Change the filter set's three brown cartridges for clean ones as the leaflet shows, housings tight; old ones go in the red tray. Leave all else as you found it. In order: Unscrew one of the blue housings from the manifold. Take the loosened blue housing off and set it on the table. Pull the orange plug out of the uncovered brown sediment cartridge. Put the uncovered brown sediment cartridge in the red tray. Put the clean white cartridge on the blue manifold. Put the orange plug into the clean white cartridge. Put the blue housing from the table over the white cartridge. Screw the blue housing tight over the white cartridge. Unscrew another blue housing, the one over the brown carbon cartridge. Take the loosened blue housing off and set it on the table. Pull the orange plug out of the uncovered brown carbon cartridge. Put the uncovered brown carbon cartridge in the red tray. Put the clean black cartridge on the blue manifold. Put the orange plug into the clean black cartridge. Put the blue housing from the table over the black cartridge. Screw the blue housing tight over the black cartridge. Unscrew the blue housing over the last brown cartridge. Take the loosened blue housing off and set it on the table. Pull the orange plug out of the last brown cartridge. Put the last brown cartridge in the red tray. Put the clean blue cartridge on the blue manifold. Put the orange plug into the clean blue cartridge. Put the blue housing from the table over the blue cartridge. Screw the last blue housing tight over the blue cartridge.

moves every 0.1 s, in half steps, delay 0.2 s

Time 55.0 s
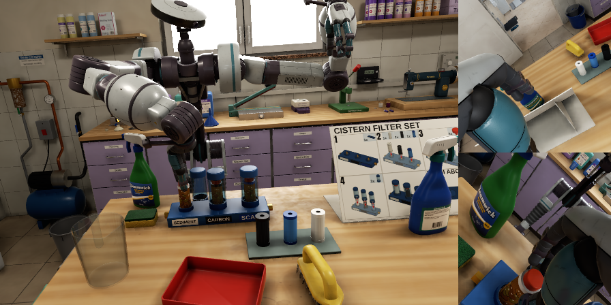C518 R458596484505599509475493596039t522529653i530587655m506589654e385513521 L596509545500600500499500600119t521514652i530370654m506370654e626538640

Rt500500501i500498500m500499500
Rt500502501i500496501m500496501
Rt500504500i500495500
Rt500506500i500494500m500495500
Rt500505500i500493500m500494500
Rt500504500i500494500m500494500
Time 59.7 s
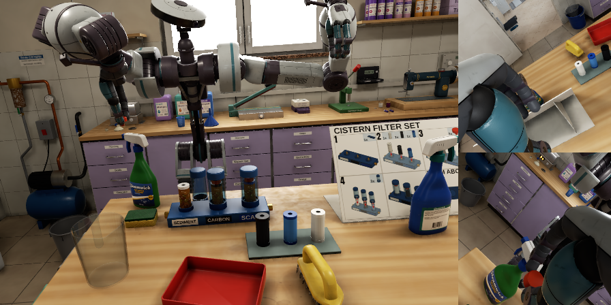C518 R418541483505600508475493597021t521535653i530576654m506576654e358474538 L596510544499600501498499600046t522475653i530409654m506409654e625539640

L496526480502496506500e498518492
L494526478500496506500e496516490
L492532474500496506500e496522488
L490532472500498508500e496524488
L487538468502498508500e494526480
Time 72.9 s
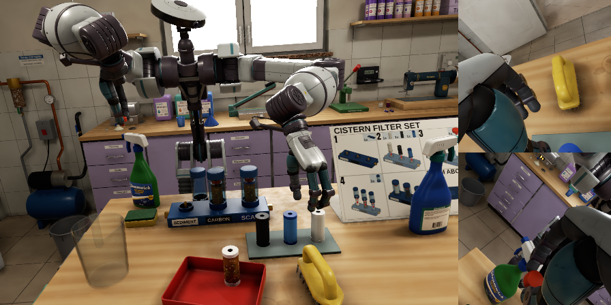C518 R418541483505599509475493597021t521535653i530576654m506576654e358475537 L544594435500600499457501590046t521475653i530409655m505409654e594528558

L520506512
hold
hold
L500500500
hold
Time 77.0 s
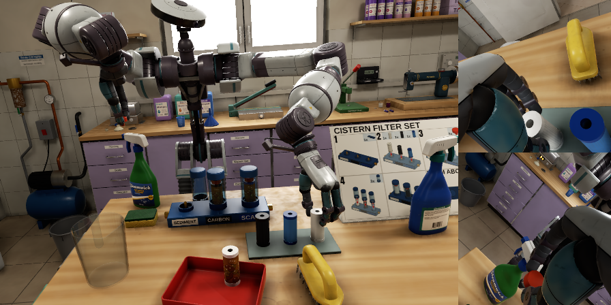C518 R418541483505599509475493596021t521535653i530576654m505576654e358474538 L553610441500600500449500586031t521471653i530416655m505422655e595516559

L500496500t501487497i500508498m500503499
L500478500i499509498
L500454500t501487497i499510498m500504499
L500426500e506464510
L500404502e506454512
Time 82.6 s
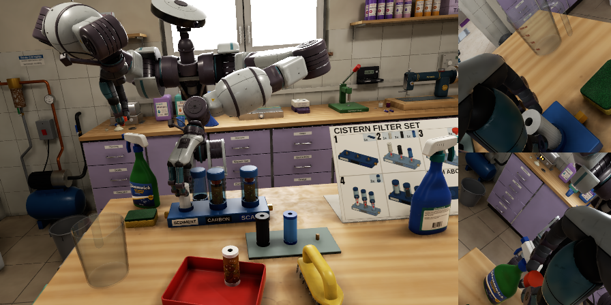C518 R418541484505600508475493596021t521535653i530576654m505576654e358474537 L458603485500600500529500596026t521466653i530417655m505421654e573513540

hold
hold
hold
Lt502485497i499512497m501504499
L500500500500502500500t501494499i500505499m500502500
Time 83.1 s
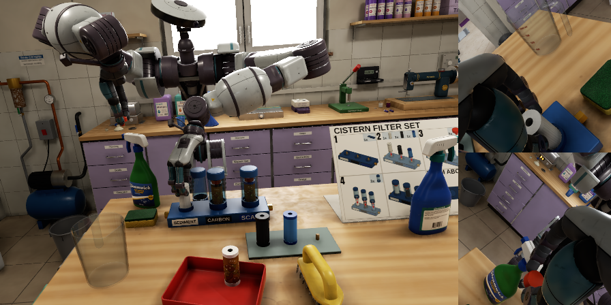C518 R418541483505600508475493597021t521535653i530576654m505576654e358474537 L458603485500600500529500596027t521466653i530417655m505421654e573513540

Lt500500499i500499500m500499500
Lt500501500
Li500499500m500499500
L500496500t500501500m500499500
L500478500t500502500i500498500m500497500
R504502500 L502456502500498500500t500506500i500494500m500492500
R520516502 L520432510t500507500i500493500m500490500e524458522
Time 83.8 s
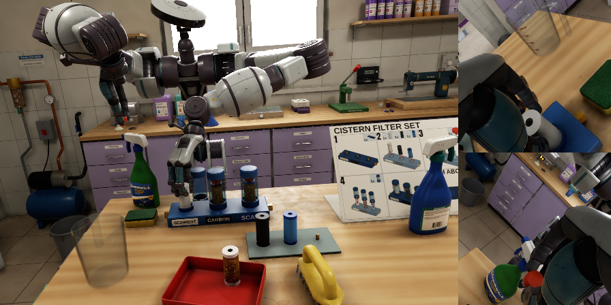C518 R418541483505599509475493596021t521535653i530576654m505576654e358474537 L458602485500600500530500595031t521469653i530415655m505419654e573512541

R540536501 L542422521500496500500t500504500i500496500e543450537
R562554503 L577426535500492500500e569460561
R578566501 L605440548502488500500e585472581
R590576502 L619448554502488500500m501500500e598480598
R594584502t501509498i500492497m501499500 L621456556502488500500e598490608
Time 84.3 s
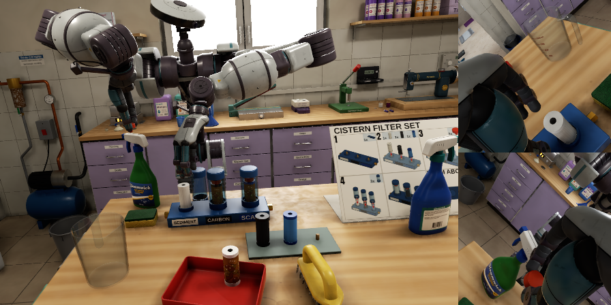C518 R425548483505599509475493596021t521535653i530576654m505576654e363477534 L466586489500600499527501596046t521475653i530409655m505409654e582504548

R592584502t502511498i500491497 L621460556502488500500e592496616
R584578501 L619458556502488498500
R570576501 L619458558502488498500
R554572501e536562479 L619458556502488498500
R536564501e522556486 L621460556502488498500
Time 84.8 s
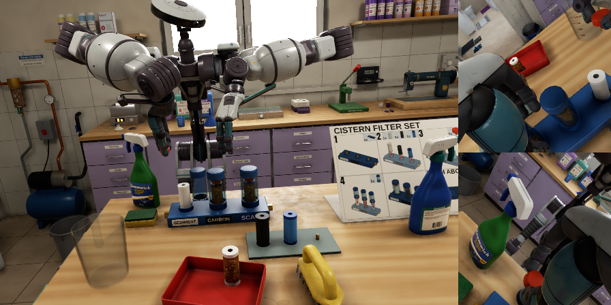C518 R449569484505599509475492596021t521535653i530576654m506576654e380489526 L498574503499600499516501599046t521475653i530409655m506409654e607502578

R520558502e514544490 L617460556502488500500
R508544500t502510498i499492498e508526494 L609462552502488500500
R500538502t502509498i499493498 L599468548502490498500
R498518498t501507499m500499500 L585472539502492498500
Ri500493498 L571476531502492498500
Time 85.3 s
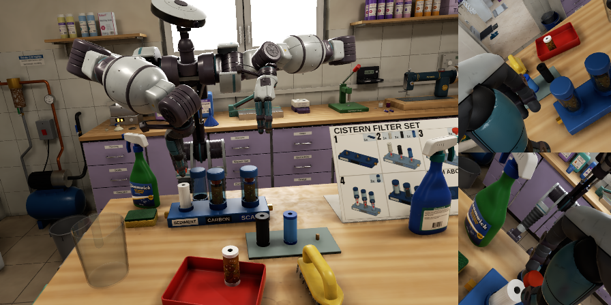C518 R458586484505599509475493596021t521535653i530576654m506576654e387502522 L528563517499600499505501600046t521475653i530409655m506409654e623511614

R500500500 L556482525502494498500
Rt501508498 L544486519502496498500
L524492510
L508496502500498500500
hold
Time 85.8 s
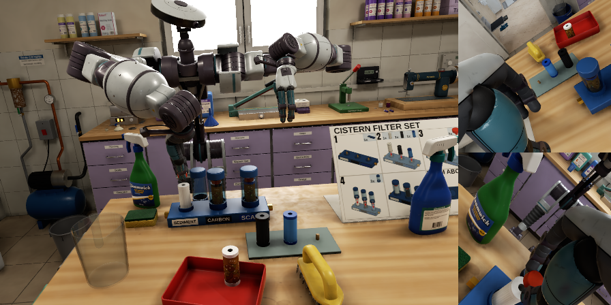C518 R458588484505599509475493597021t521534654i530576654m506576655e387503522 L546557525500600500499500600046t521475653i530409655m506409654e627519634

hold
hold
R500504500
R500510500
R498514502
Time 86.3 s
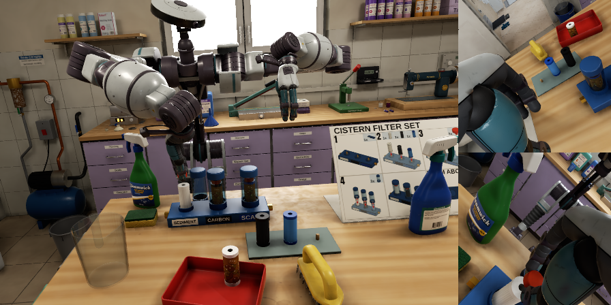C518 R458588484505599509475493596021t521535653i530576654m506576655e387503522 L547557526500600500498500600046t521475653i530409655m506409654e627520635

R498512500
R498512500
R500512500
R500512502
R500510500
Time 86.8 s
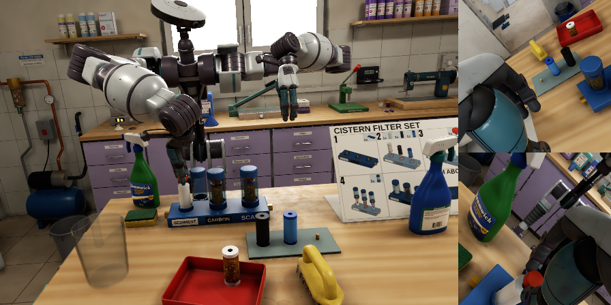C518 R457591484505599509475493596021t521535653i530576654m506576655e386505521 L547557526500600500498500600046t521475653i530409655m506409654e627520635

R500510500e506500500
R500512500
R500512500
R500514500
R500510500
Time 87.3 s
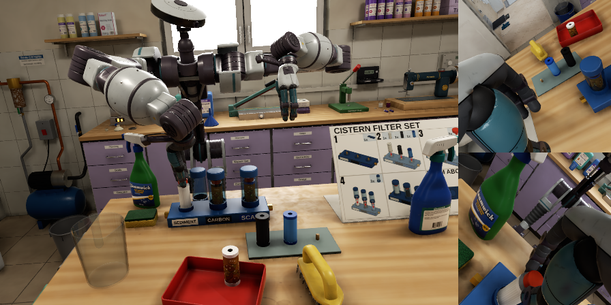C518 R457594484505599509475493596021t521535653i530576654m506576655e387507521 L547557526500600500498500600046t521475653i530409655m506409654e627519635

R500500500t502510498i499492498
hold
L500502498
hold
hold
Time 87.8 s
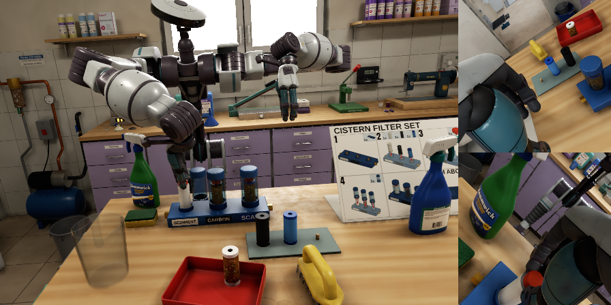C518 R457595484505599509475493596021t522535653i530576655m506576655e387507521 L547557526500600500498500600046t521475653i530409655m506409654e627519635

hold
Rt501506499i500495499
Rt500501500i500499500m500499500
Rt500499500i500501500m500501500
hold
Rt500499500i500501500m500502500
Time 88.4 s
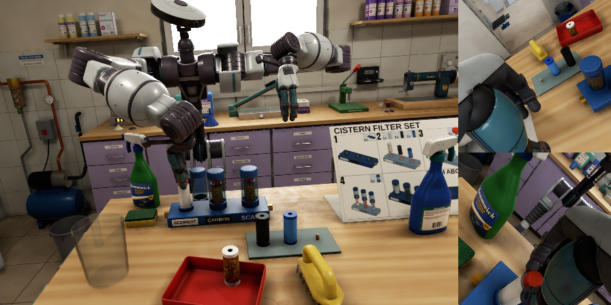C518 R457595484505599509475493596022t522534653i530577655m506576655e387507521 L547557526500600500498500600046t521475653i530409655m506409654e627519635

R500496500i500501500m500502500
R500478500t500496500i500504500m500504500
R502458504t500493500i500509500m500509500
R508444528496500504500t500491500i500511500m500512500e490454508
R517446556490500506500t500490500i500512500m500512500e486440510
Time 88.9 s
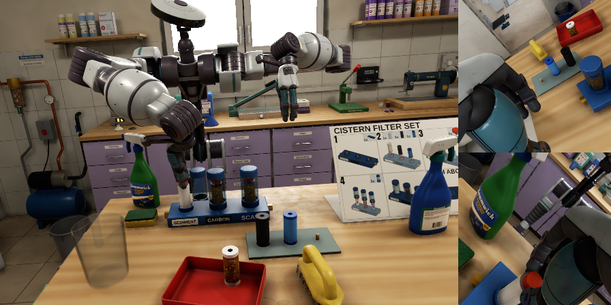C518 R457592484505599508475493597029t521531654i530580655m506580655e386505522 L547557526500600500498500600046t521475653i530409655m506409654e627519635

R527466582488498506500t500490500i500511500m500511500e484444512
R532494595490498506500t500489500i500511500m500511500e488466508
R530508590494500504500i500508500m500509500e494482504
R523510574t500496500e496490502
R517508556t500499500e498494502
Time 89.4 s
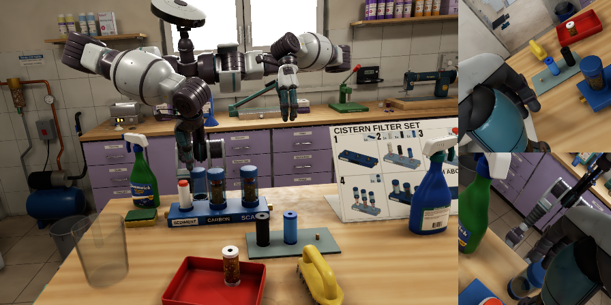C518 R463584499501600500474500597060t521517654i530597655m506597655e383494524 L547557526500600500498500600046t521475653i530409655m506409654e627519635

R513506542e500500500
R508504526t500501500e500502500
hold
hold
hold
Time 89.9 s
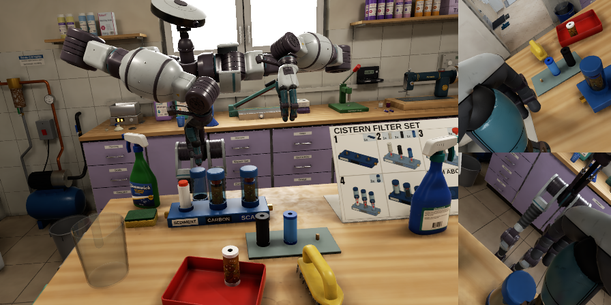C518 R467586513500600499474501597068t521513654i530601655m506602655e383492524 L547557526500600500498500600046t521475653i530409655m506409654e627519635

L500500500
hold
R500510500
R498530500
R498546498e506524494
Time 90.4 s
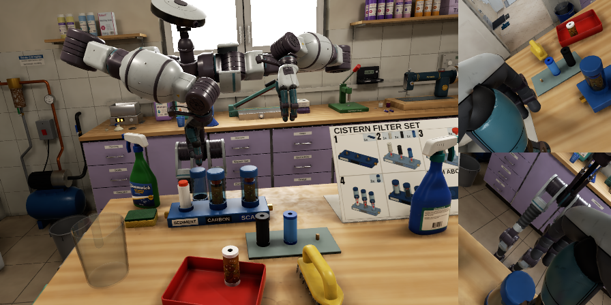C518 R467586513500600500475500597068t521514654i530601655m506602655e383493524 L547557526500600500498500600046t521475653i530409655m506409654e627519635

R498550498e508524494
R500546500e508524494
R500538500e506522494
R500522500
R500510500
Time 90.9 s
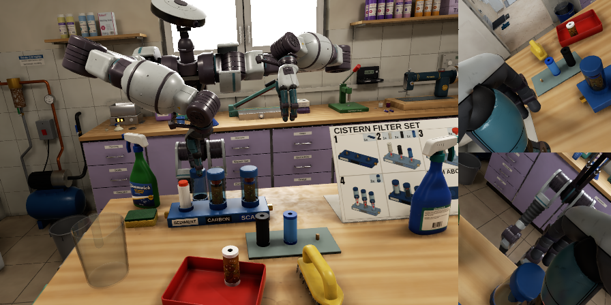C518 R467596513500600500475500597068t521514654i530601655m506602655e384498523 L547557526500600500498500600046t521475653i530409655m506409654e627519635

hold
hold
hold
Rt500503500i500497500m500496500
Rt500504500i500495500m500495500
Rt500504500m500495500
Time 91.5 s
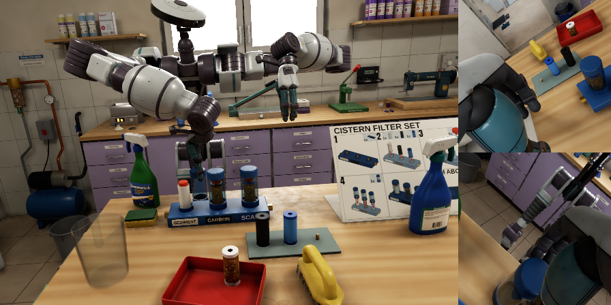C518 R467599513500600500474500597068t521514654i530601655m506602655e384500523 L547557526500600500498500600046t521475653i530409655m506409654e627519635

Rt500504500i500495500m500495500
Rt500504500i500494500m500495500
Rt500504500i500494500m500495500
Rt500504500i500499500m500495500
R500500500t500499500m500495500
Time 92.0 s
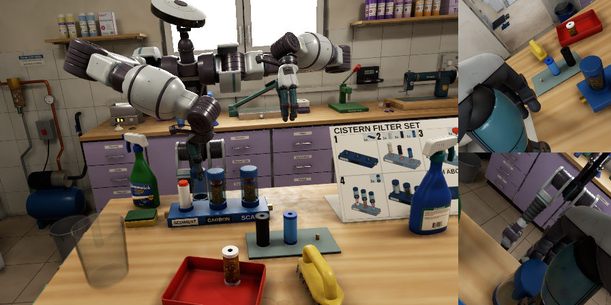C518 R467599513500600500474500597053t521520654i530593655m506593655e384500523 L547557526500600500498500600046t521475653i530409655m506409654e627519635

Rt500505499i500494499m500498499
Rt501514498i500488498m500496499
Rt502524496i500484497m500494498
Rt502525495i500484496m500493498
R500488500t502526495i499482496m500491498
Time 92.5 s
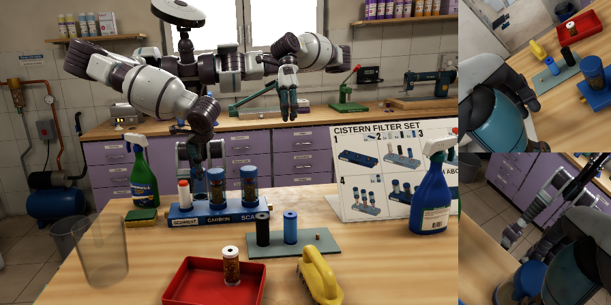C518 R467599513500600500474500597050t521521653i530591655m506591655e384500523 L547557526500600500498500600046t521475653i530409655m506409654e627519635

R500468500
R500440500e494464508
R500416498500498500500e494450512
R496396486500494500500e494444514
R491386470502490500500e498446514
R485392448502484500500e506454512
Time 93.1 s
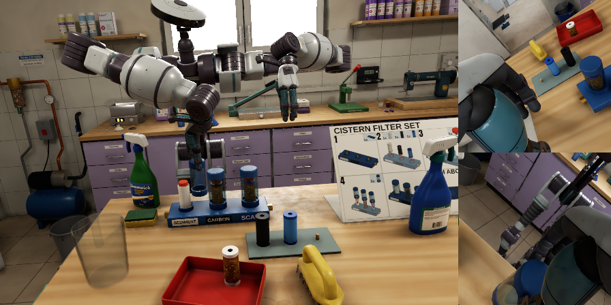C518 R467585512500600500473500596049t521521653i530591655m505590655e382491525 L547557526500600500498500600046t521475653i530409655m506409654e627519635

R479408424500476502500e518466508
R474430412500470502500e524480504
R477446414500470502500e526488502
R479466424498474502500e528492500
R483490438498478502500e522504498
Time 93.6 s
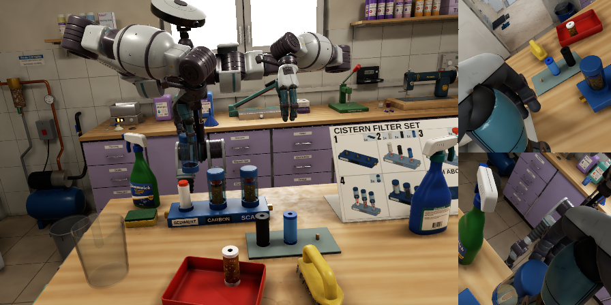C518 R462562498501600501458500591049t521521653i530591655m505590655e385483527 L547557526500600500498500600046t521475653i530409655m506409654e627519635

R487510456498484502500e518510496
R494526476
R498526490
R500516498
hold
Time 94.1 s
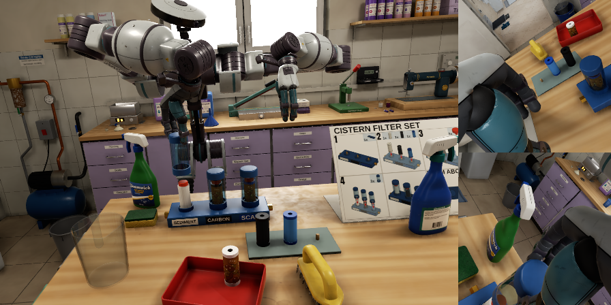C518 R458560484500600501443499582049t521521653i530591655m505590655e390485526 L547557526500600500498500600046t521475653i530409655m506409654e627519635

hold
hold
R500518500
R498538500
R498552500500498500500e500522494
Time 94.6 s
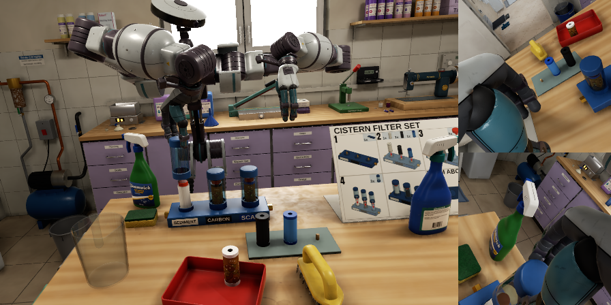C518 R458562484500600500443500582049t521521653i530591655m505590655e390486525 L547557526500600500498500600046t521475653i530409655m506409654e627519635

R500554498e502524494
R502556500e504526494
R500558502e502528494
R500554502e502526494
R500550500e504526494
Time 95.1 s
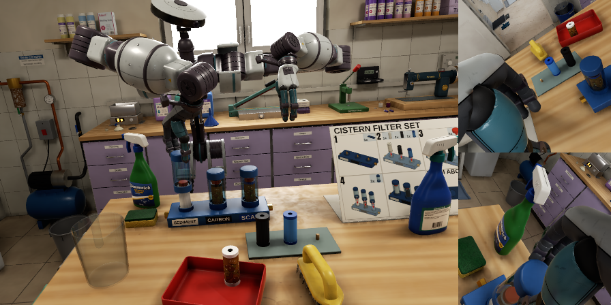C518 R458575483500600500442500582049t521521653i530591655m505590655e390492523 L547557526500600500498500600046t521475653i530409655m506409654e627519635

R500542500e502522496
R500530500e502516498
R500516500
hold
hold
